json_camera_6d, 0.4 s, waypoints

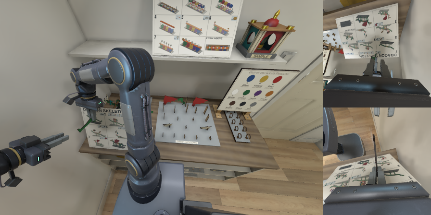R -364 55 569, -16 84 52, -97 -24 9, 3. L -420 126 458, 27 -21 94, -93 -31 19, 18. Base. Head -86 49. Camera 761, 0 -65 -76
{"right": {"position": [-0.364, 0.055, 0.569], "rotation": [-0.200, 0.488, -0.850, -0.967, -0.240, 0.090], "gripper": 0.003}, "left": {"position": [-0.420, 0.126, 0.458], "rotation": [-0.252, 0.928, 0.274, -0.931, -0.310, 0.194], "gripper": 0.018}, "base": [0.000, 0.000, 0.000], "head": [-1.499, 0.864]}

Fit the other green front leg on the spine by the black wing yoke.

{"right": {"position": [-0.377, 0.069, 0.563], "rotation": [-0.312, 0.444, -0.840, -0.933, -0.310, 0.183], "gripper": 0.000}, "left": {"position": [-0.420, 0.126, 0.457], "rotation": [-0.252, 0.928, 0.274, -0.931, -0.310, 0.194], "gripper": 0.018}, "base": [0.000, 0.000, 0.000], "head": [-1.497, 0.863]}
